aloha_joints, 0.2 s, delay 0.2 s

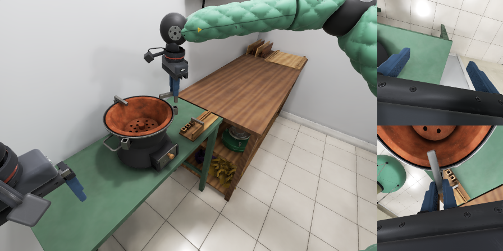R joints 125 22 -120 83 -56 80 -25, 863 -54 269, 0 0 -100, 96 -27 0, 12. L joints 117 66 -97 111 -74 102 -128, 674 408 282, 0 0 -100, -12 99 0, 110. Torso joints 523. Base. Camera 443 329 595, 50 -57 -66, -72 -69 6
[2.039, 1.160, -1.698, 1.930, -1.294, 1.782, -2.229, 1.00, 2.174, 0.381, -2.102, 1.446, -0.983, 1.389, -0.435, 0.11, 0.523, 0.000, 0.000, 0.000]

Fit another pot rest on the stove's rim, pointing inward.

[2.039, 1.160, -1.698, 1.931, -1.294, 1.782, -2.229, 1.00, 2.173, 0.367, -2.122, 1.450, -0.976, 1.367, -0.301, 0.00, 0.523, 0.000, 0.000, 0.000]
